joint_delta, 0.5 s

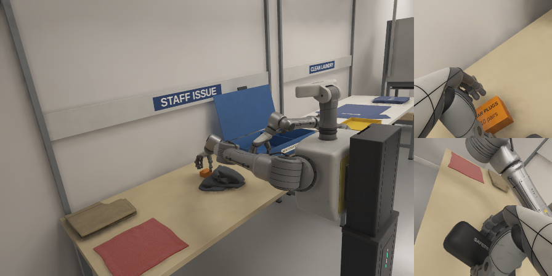R joints 60 70 -45 143 81 -66 27, 482 -131 975, 0 1 -100, 50 87 0, 53, tips 13 16 134, 25 84 135, 7 85 136, -11 85 131. L joints 90 7 -93 37 70 -55 65, 871 -41 854, 0 0 -100, -100 -8 0, 74, tips 11 -6 134, 25 -96 136, 6 -96 135, -11 -97 131. Torso joints 623. Base. Camera -392 976 1549, 73 -61 -29, -66 -74 -11

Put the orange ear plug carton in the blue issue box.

R474510608512481382660485t501522496i499487498m500492499r500496499 L482468488444509525481498t500499501i500500500m500500500r500501500 B500500500
